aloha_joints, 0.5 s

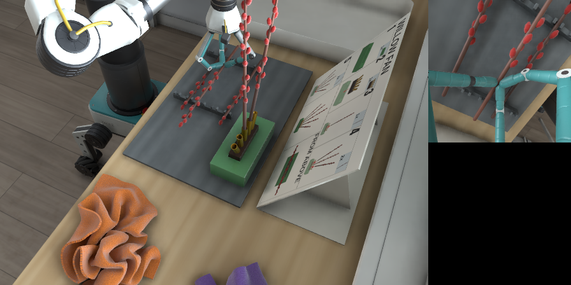R joints 41 38 -75 121 48 -97 -99, 418 -110 24, 0 -5 -100, -100 9 -1, 2, tips 0 -11 166, 5 4 167, -4 3 167. Torso joints 412. Camera 710 -836 788, -24 53 -81, 92 38 -2
[0.720, 0.665, -1.302, 2.107, 0.833, -1.686, -1.731, 0.01, 0.000, -0.011, 0.166, 0.005, 0.004, 0.167, -0.004, 0.003, 0.167, 0.412]

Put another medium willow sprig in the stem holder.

[0.749, 0.639, -1.307, 2.112, 0.853, -1.756, -1.706, 0.00, 0.000, -0.005, 0.163, -0.002, -0.002, 0.162, 0.004, -0.002, 0.162, 0.412]
